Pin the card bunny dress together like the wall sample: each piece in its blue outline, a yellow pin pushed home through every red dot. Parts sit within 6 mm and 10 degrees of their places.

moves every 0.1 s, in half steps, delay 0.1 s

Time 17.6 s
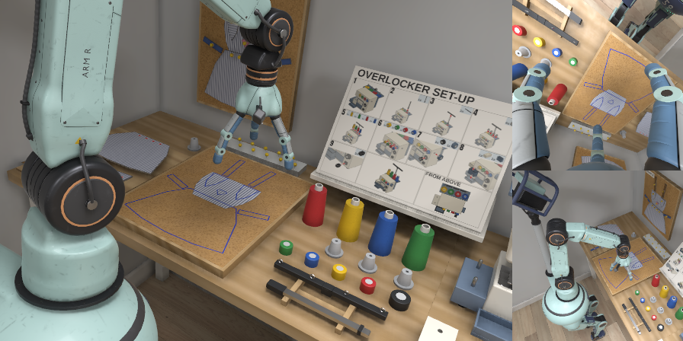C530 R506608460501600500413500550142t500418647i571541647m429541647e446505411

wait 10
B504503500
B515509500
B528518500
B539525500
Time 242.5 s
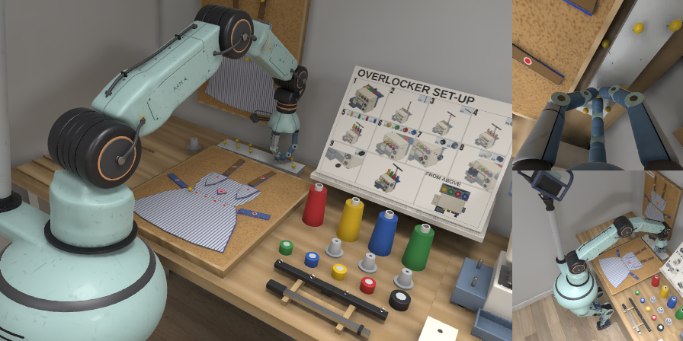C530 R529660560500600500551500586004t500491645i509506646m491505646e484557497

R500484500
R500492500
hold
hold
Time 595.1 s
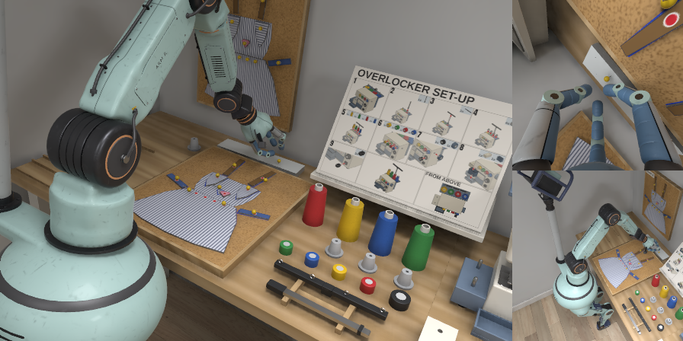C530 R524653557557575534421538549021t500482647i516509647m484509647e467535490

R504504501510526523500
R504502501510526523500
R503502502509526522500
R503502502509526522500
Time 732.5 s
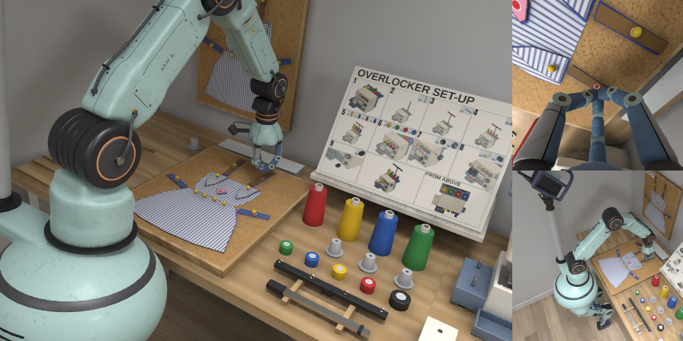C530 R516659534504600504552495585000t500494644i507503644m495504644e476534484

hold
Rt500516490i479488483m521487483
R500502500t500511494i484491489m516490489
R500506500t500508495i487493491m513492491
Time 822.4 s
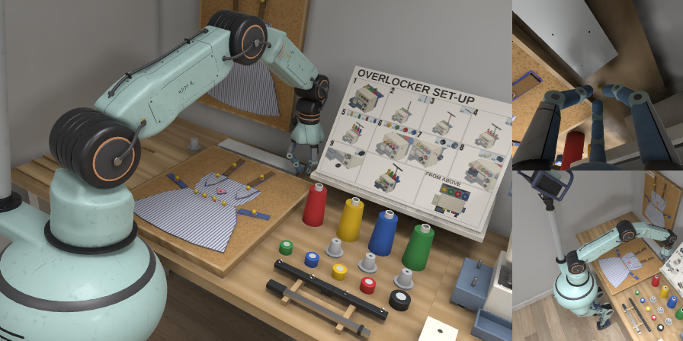C530 R548663546506600497599493486017t500483647i515508647m485508646e492560492

hold
hold
hold
R502506497
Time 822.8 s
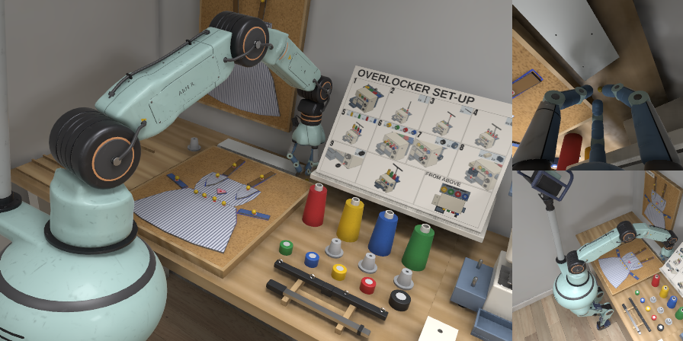C530 R548663546505600498599495488017t500483647i515508647m485508646e492560492

R506512495499498502500
R509516495
R509516495
R505516496
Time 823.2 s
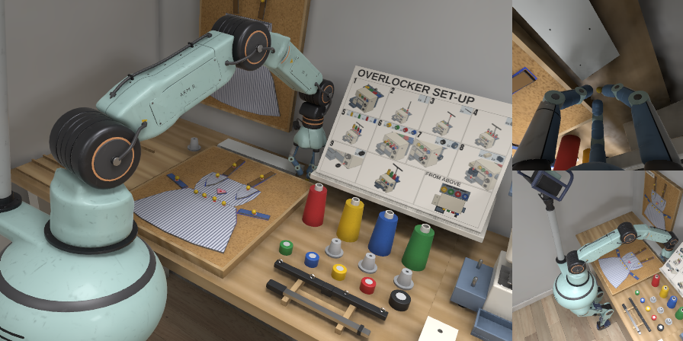C530 R550666545504600497599496489017t500483647i515508647m485508646e494562492

R504514498
R501512498
R501510498
hold
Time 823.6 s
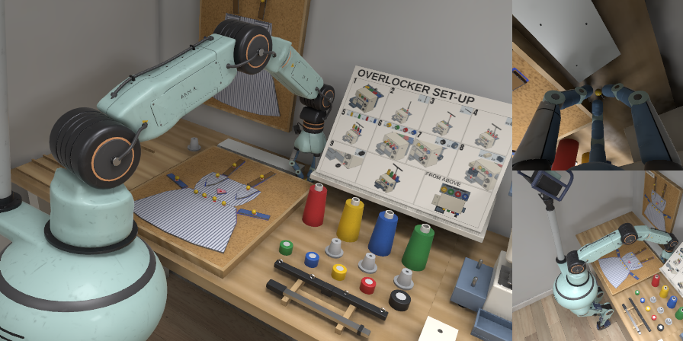C530 R550669545504600497599496489017t500483647i515508647m485508646e494564492

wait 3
R500502500
R500504500
R500504500
hold
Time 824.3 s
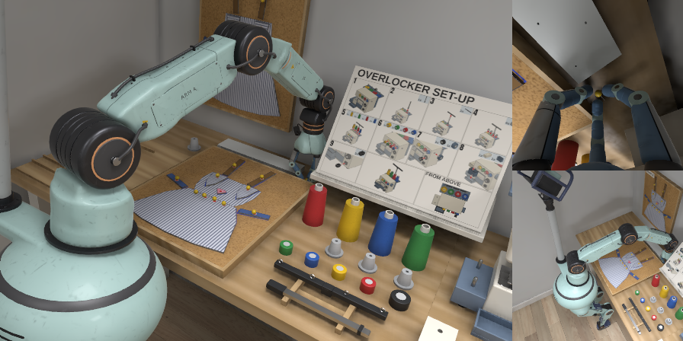C530 R550670545504600497599496489017t500483647i515508647m485508646e495564493

R500502500
R500504500
R500504500
R500500500
hold
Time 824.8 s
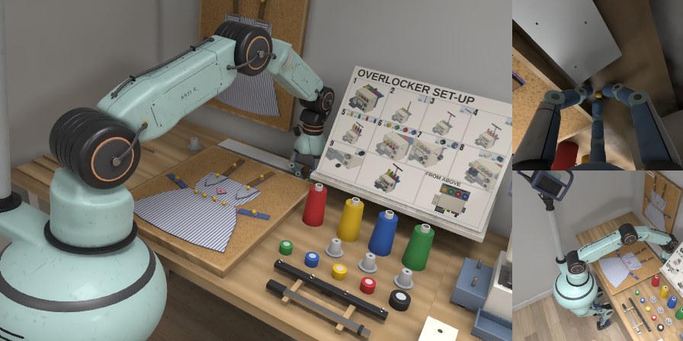C530 R550670545504600497599496489017t500483646i515508647m485508646e495565493

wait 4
R502502501
Rt500505500i495497500m504498500
hold
Ri495497500m504498500
Rt500505500i495497500m504497500
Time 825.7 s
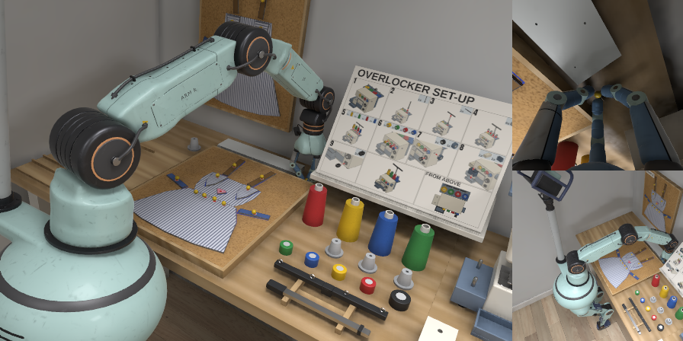C530 R551670545504600497599496489010t500488647i511506647m488507647e495565493

R501502498t500505500i495497500m504497500
Rt500501499i497499498m502499499
Rt500504497i493497495m506497496
Rt500507495i489494493m510495493
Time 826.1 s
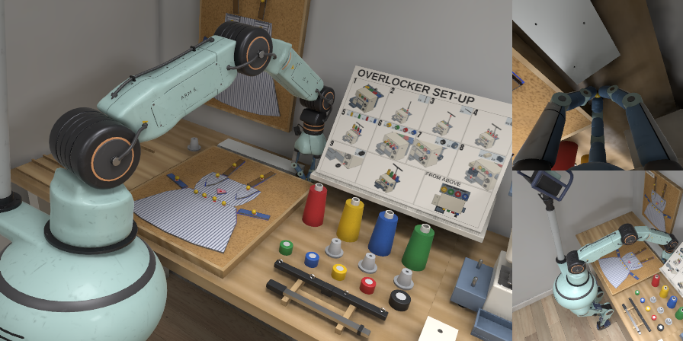C530 R551670545504600497599495489007t500489647i510505647m489506647e495565493

Ri490495494
Rm509495495
hold
Ri491495495
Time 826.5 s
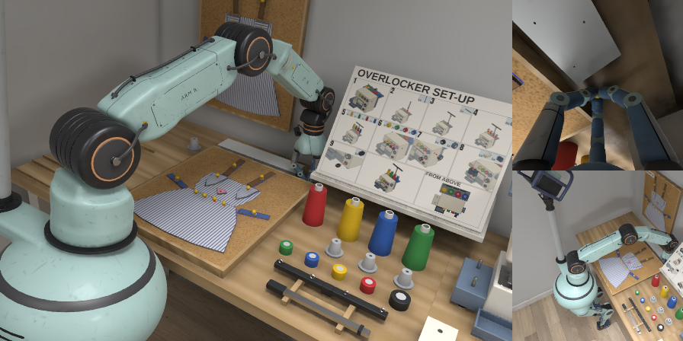C530 R551670545504600497599496489005t500490646i509505646m490505646e495565493

hold
hold
R500498500
R499494502
R496488502
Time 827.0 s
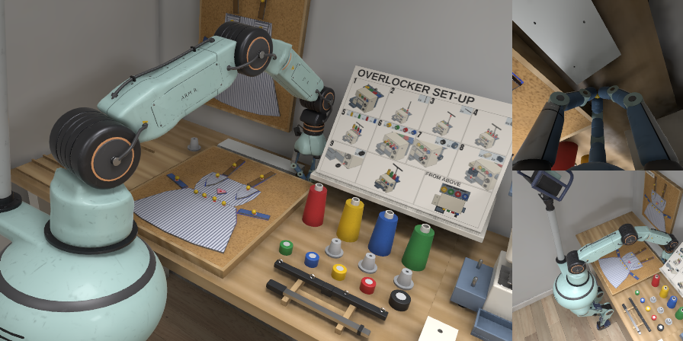C530 R551670545504600497599496489005t500490646i509505646m490505646e495565493

R492482504
R488476506
R484470508
R475468503500498500500
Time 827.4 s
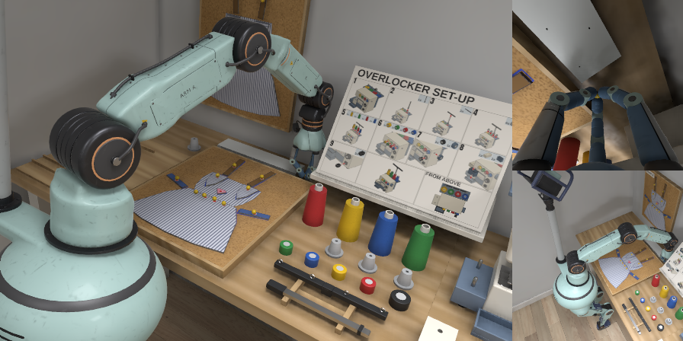C530 R549665546504600497599495489005t500490646i509505646m490505646e493561492

R468472496
R465478486500496503500
R463484476502496504500
R462488471502496504500
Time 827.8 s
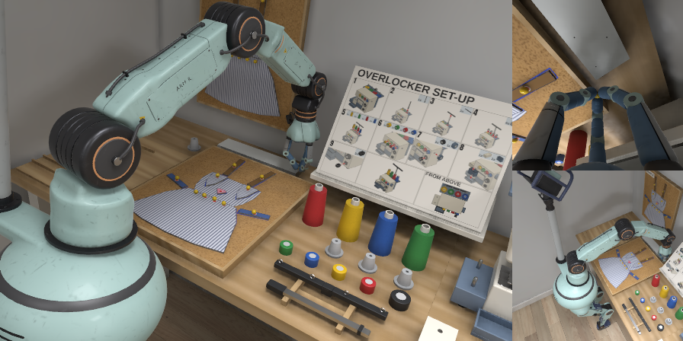C530 R542660544503600498600496491005t500490646i509505646m490505646e488551490

R462490471502496504500
R467492474502496504500
R473492479502496504500
R484496488
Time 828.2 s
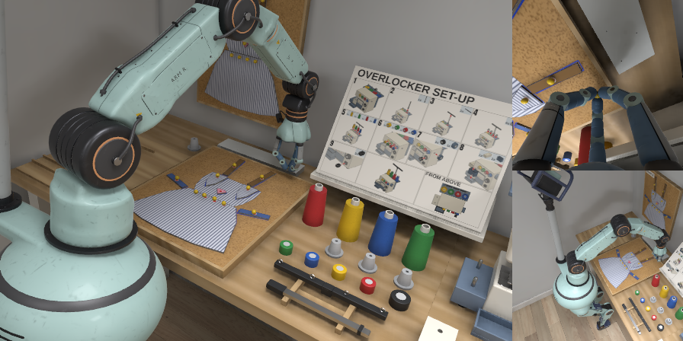C530 R534658538501600500600499494005t500490646i509505646m490505646e485543486

hold
hold
Rt500506497m510496495
hold
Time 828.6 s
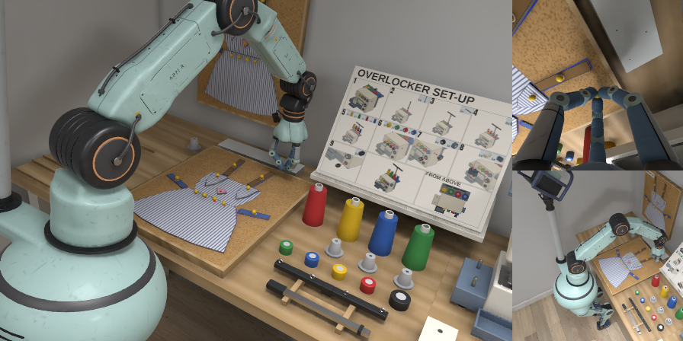C530 R533657537500600500600500495005t500490646i509505646m490505646e485543486

hold
R499498502501490498500
R499496504502480494500
R499494504503472492500
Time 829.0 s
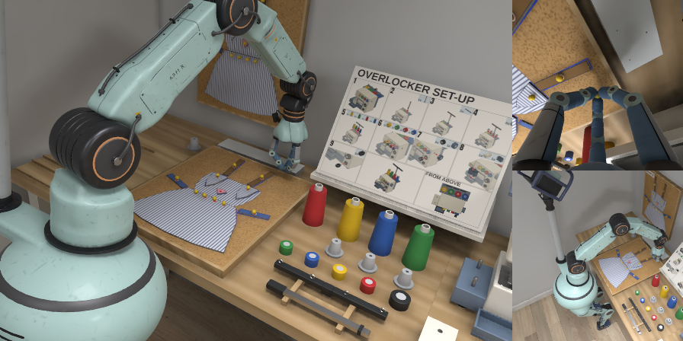C530 R533657538501600501600499500005t500490646i509505646m490506646e484542486

R498494506505466491500
R498492506503464490500
R495492506503466490500
R497492508503466490500
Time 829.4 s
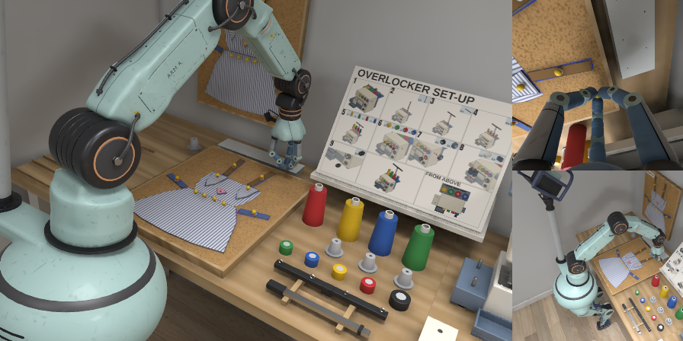C530 R532656539508600504597491524005t500490646i509505646m490506646e481539485

R498492506501464488500
R498494506501464488500
R498494506501466488500
R498492506500466487500
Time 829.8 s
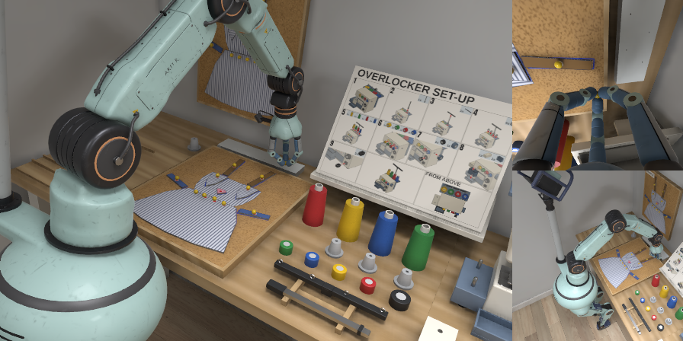C530 R532654541515599509586483549005t500490646i509505646m490506646e479536484

R497492508500466487500
R497494508500466487500
R498494506497466488500
R498494506497468488500
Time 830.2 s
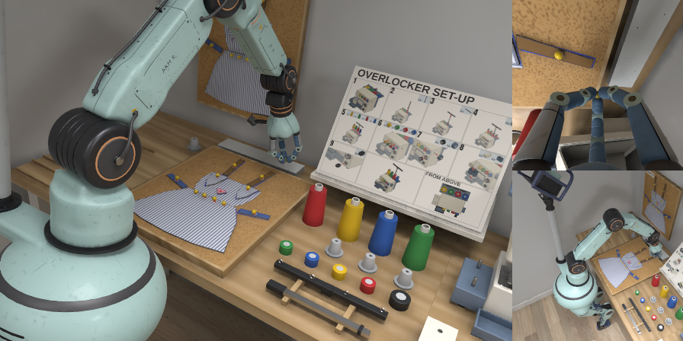C530 R532652542522597513568476569005t500490646i509505646m490506646e476534483

R498492506497468485500
R498492506497466485500
R497492508495466486500
R497494508495468486500
